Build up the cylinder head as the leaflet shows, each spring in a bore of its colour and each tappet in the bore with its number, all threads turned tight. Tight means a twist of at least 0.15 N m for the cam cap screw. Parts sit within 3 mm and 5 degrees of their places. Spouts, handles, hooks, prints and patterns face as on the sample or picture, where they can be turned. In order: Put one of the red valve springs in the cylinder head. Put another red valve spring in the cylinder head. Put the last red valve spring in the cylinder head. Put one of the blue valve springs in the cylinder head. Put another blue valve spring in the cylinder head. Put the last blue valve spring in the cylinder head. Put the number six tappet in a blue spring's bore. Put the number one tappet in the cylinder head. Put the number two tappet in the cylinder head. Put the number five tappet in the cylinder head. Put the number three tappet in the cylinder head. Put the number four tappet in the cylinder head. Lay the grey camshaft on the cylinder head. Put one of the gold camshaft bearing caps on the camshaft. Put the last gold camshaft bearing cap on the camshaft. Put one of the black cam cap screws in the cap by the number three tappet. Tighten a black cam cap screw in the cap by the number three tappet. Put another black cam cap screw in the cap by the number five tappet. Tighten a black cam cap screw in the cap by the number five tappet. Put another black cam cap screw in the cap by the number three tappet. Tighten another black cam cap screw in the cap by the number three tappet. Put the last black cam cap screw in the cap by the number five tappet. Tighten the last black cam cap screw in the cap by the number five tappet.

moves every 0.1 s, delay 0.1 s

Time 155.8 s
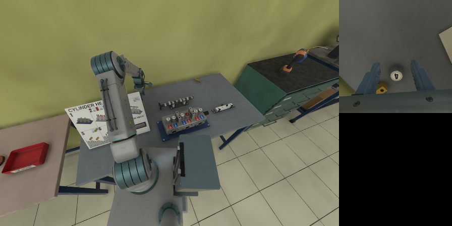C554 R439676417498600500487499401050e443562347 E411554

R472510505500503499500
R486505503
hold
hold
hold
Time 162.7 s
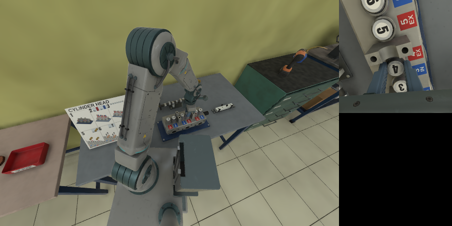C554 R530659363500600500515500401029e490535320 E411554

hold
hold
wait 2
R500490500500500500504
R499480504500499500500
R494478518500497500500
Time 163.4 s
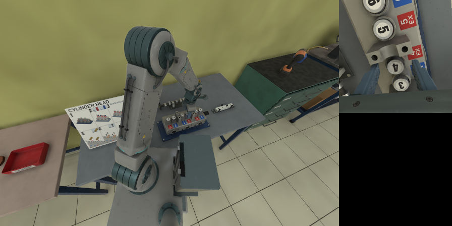C554 R530657363500600500515500401054e489534319 E411554

R488484533500495500500
R484495544500495500500
R483504547500495500500
R483510547500495500500
R484513546500496500500
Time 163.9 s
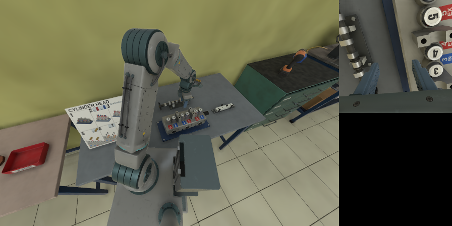C554 R522653386501600500524500403054e485539328 E411554

R483516545500496500500e494525530
R484520544501496500500e494527530
R485525540501495500500
R488529534501495500500
R493528522500496500500
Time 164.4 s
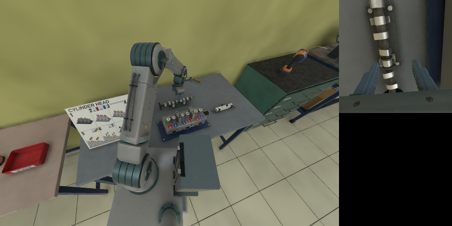C554 R514663406500600500532500405054e483551341 E411554

R497523511
R499513503501499500500
R500504500
R500500499
hold
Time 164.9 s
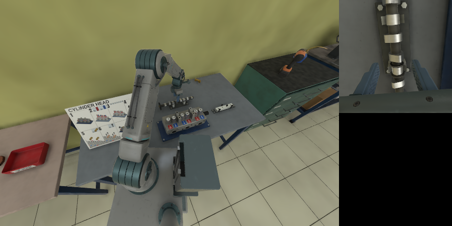C554 R513671410500600500534500406054e484559347 E411554

R500501500
R498508499
R497515498
R497519498
R499519498
R500519499
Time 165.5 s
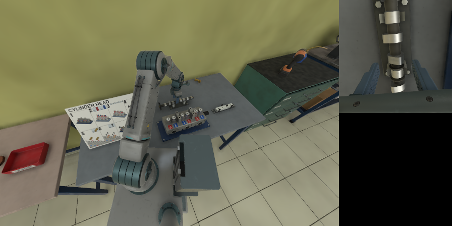C554 R512677410500600500534500406054e484561348 E411554

R500516499
R499509500
hold
hold
R500500500
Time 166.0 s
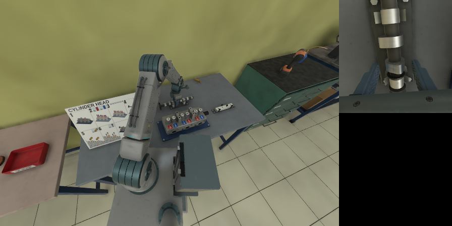C554 R511683410500600500534500406054e485564351 E411554

R500500500500500500460
R500500500500500500460
R500500500500500500464
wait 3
R500490500
R501478500
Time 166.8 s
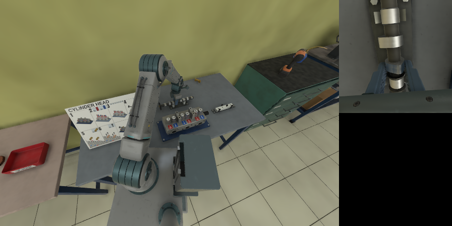C554 R511684410500600500534500406030e485565351 E411554

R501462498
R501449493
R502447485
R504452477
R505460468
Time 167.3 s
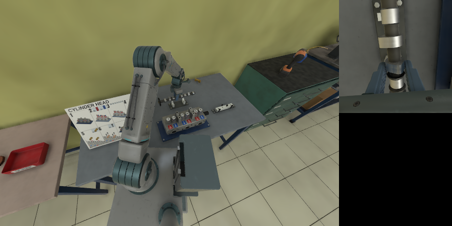C554 R512665406500600500534500406030e483553342 E411554

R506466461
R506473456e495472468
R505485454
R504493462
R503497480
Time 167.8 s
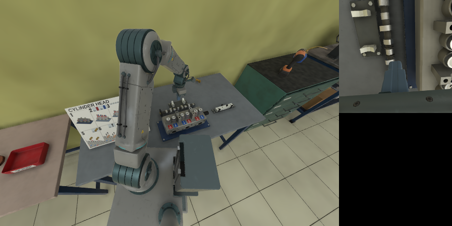C554 R515650386500600501534500406000e481536325 E411554

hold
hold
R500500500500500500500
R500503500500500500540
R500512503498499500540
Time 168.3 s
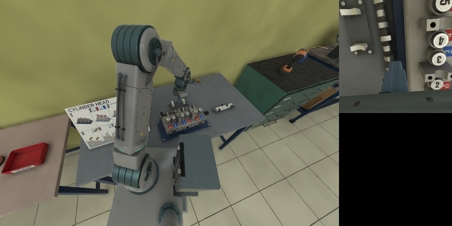C554 R516649381500600501534500406000e481534322 E411554

R501524508496498500540
R502534511494498500520
R502540512493498500500
R501542512493497500500
R501538511494498501500
